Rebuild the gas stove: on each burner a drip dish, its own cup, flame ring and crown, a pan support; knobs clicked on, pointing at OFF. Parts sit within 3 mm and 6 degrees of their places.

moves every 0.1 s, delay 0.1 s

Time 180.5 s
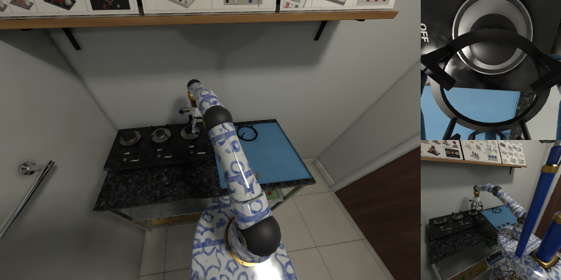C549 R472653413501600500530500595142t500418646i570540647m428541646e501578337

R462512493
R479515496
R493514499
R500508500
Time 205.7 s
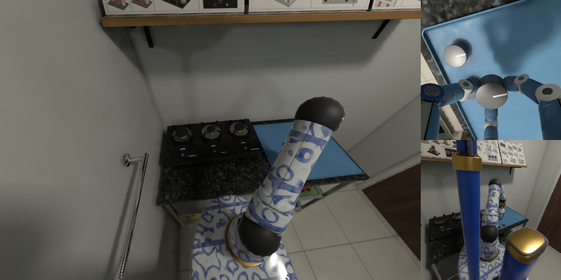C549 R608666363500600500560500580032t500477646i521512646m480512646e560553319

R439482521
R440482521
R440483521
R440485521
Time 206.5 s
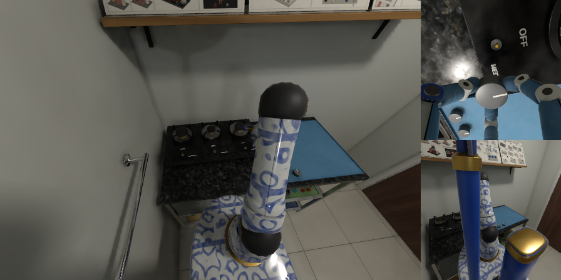C549 R559655380501600500559500581032t500477646i521512646m480512646e535545316

R487511505
R496508502
hold
hold
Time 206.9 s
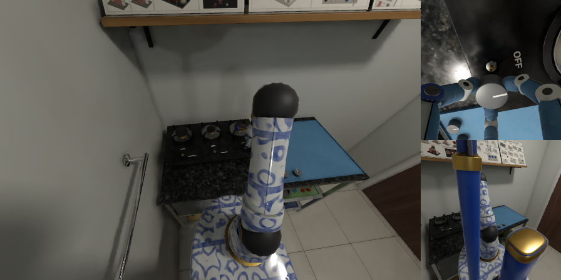C549 R555658381500600500559500581032t500477646i521512646m480512646e534547318

hold
R495502500
R490504500
R490505500500501500500
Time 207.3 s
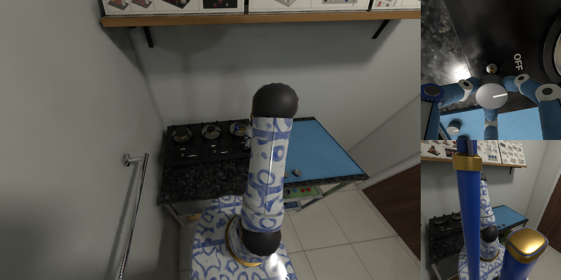C549 R553659381500600500559500581032t500477646i521512646m480512646e533547318

R493505501
R495505501
R497505500500501500500
R498505500
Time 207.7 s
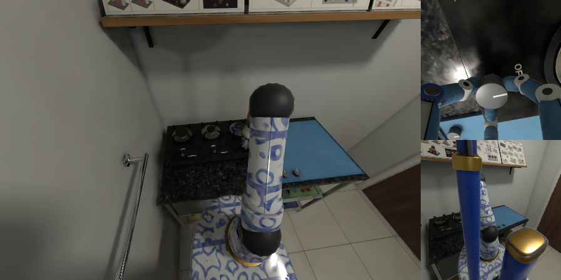C549 R551661381500600500560500580032t500477646i521512646m480512646e532548319

R500506500
R500506500
R500505500
R500504500
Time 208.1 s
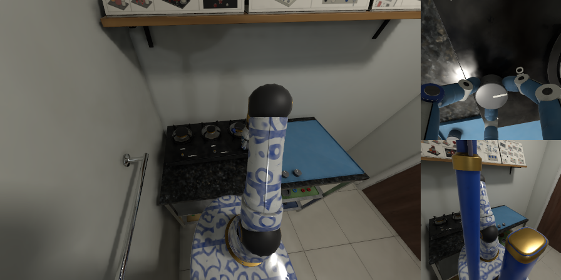C549 R551663382500600500561500580032t500477646i521512646m480512646e532548321

hold
hold
hold
R500502499
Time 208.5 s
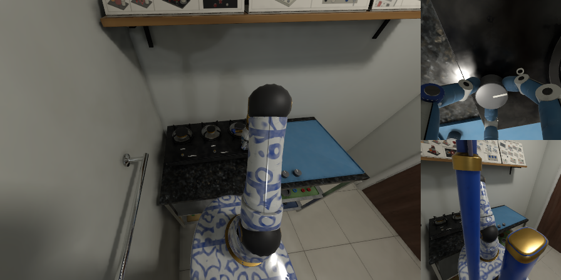C549 R551664381500600500561500580032t500477646i521512646m480512646e532549321

R499505499
R499507500
R499508500
R500508499
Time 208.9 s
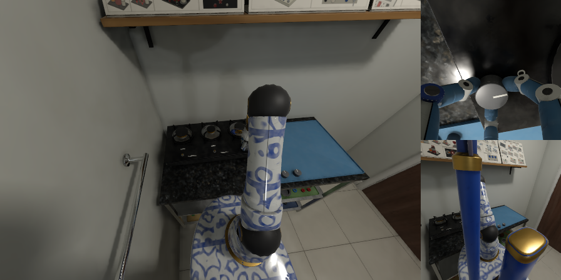C549 R551666382500600500561500580032t500477645i521513645m480512646e532550322

R500510499
hold
R499508499
R499504500
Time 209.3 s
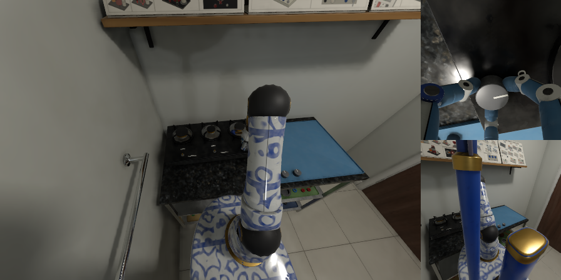C549 R551666382500600501561499580032t500477645i521513645m480513645e532550323

R499500499
R499497499
R500496499
R500496499
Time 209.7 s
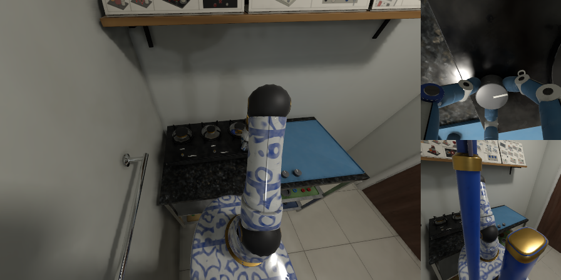C549 R551666381500600500561500580032t500477645i521513645m480513646e532549321

hold
R499496499
hold
Rt500522489i472483483m528483482
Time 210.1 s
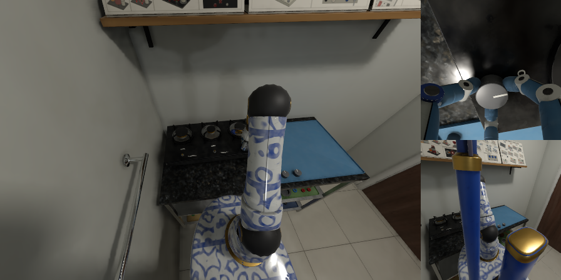C549 R551666381500600500561500580032t500477645i521513645m480513646e532549321

Rt500508497i490494496m511494496
R499497499t500499500i501500500m500500501
Rt500499500i501500500m499500500
Rt500498499i501500499m499500499
